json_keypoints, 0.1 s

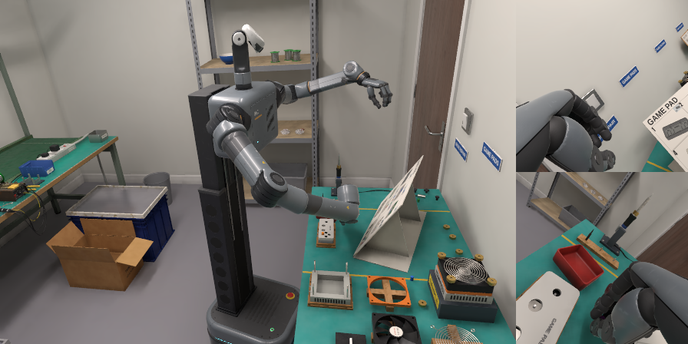R 440 23 54, -2 8 -100, -22 97 8, 0, tips 16 37 123, 24 51 124, 6 55 124, -13 42 57. L 499 421 426, 37 -22 -90, -86 28 -42, 12, tips 17 -32 123, 25 -61 125, 6 -61 124, -13 -40 67. Base. Camera 748 -1235 910, -43 79 -44, 89 44 -8
{"right": {"points": [441.6, 13.2, 174.0, 441.9, 12.9, 53.6, 437.4, 32.3, 55.2], "thumb": [16.4, 36.8, 123.1], "index": [23.8, 51.0, 124.4], "middle": [5.6, 55.3, 124.3], "ring": [-13.4, 41.5, 57.0]}, "left": {"points": [454.8, 447.9, 533.9, 485.4, 425.8, 418.9, 513.4, 416.9, 432.6], "thumb": [16.6, -32.0, 123.2], "index": [24.8, -61.0, 124.6], "middle": [5.6, -61.0, 124.0], "ring": [-13.1, -40.3, 66.7]}, "base": [0.0, 0.0, 0.000]}

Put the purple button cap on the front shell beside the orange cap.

{"right": {"points": [441.9, 8.8, 186.0, 442.2, 8.4, 65.6, 436.8, 27.6, 67.1], "thumb": [17.5, 46.4, 120.1], "index": [23.9, 46.3, 123.4], "middle": [5.6, 50.5, 122.5], "ring": [-13.4, 42.5, 56.2]}, "left": {"points": [454.7, 447.8, 534.0, 485.1, 425.8, 418.8, 513.4, 416.7, 432.7], "thumb": [16.3, -32.6, 123.2], "index": [24.4, -60.7, 124.7], "middle": [5.6, -61.6, 124.0], "ring": [-13.3, -40.3, 66.8]}}
